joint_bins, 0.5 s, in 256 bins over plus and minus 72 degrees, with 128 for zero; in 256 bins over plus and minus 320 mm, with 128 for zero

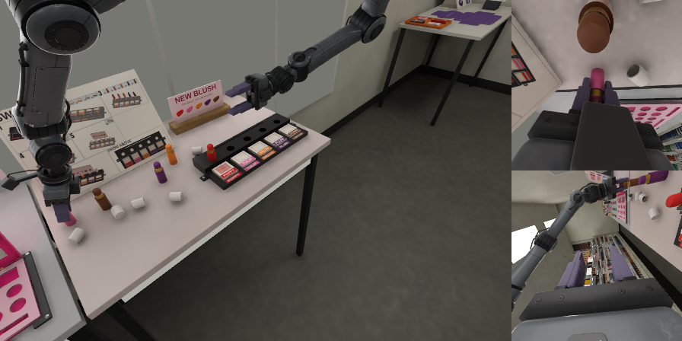R joints 16 22 -80 95 -10 17 -73, 220 198 235, -1 100 0, 0 0 -100, 46. L joints 47 62 -101 49 -31 -3 -21, 368 702 43, 10 30 -95, -95 32 0, 26. Torso joints 669. Base. Camera -345 612 598, 56 -49 -67, -68 -73 -4

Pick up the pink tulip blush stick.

128 128 128 128 128 128 128 126 140 148 133 156 113 120 127 1 128 128 128 128
